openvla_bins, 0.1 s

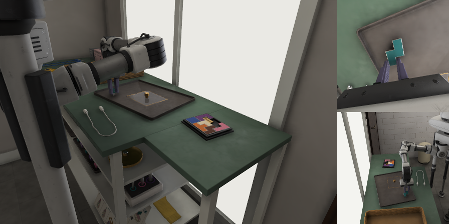R -268 -103 1057, -3 91 42, 73 -27 63, 20. Base. Camera 403, 3 -90 -43

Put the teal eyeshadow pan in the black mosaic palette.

136 120 120 128 136 132 33 128 128 128
